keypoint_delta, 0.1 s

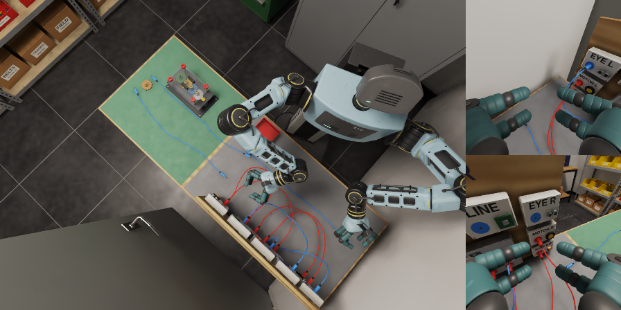R 56 1102 19, -82 47 -32, -37 0 93, 32, tips 19 -24 109, 19 24 109, -19 24 109, -19 -24 109. L 452 1056 -185, 12 47 -87, -99 0 -14, 32, tips 19 24 109, 19 -24 109, -19 -24 109, -19 24 109. Base. Camera 2213, 0 99 15, 100 0 0

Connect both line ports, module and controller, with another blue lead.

R493486504485500524498499519t500500500i500500500m500500500r500500500 L516505503546500499548499525t500500500i500500501m500500500r500499500
